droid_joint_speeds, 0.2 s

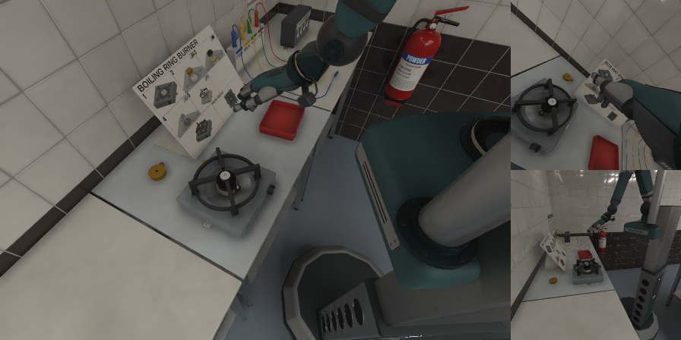R joints -57 18 143 -21 0, 274 356 303, 3 4 -100, 55 84 5, 0, tips 64 96 80, 23 81 105, 5 84 111. Torso joints 881. Base. Camera -167 387 705, 58 0 -81, -4 -100 -3

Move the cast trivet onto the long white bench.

[0.00, -0.02, 0.00, 0.02, 0.00, 1.00, 0.000, 0.000, 0.000, 0.000, 0.000, 0.000, 0.000, 0.000, 0.000, -0.088, 0.000, 0.000, 0.00]
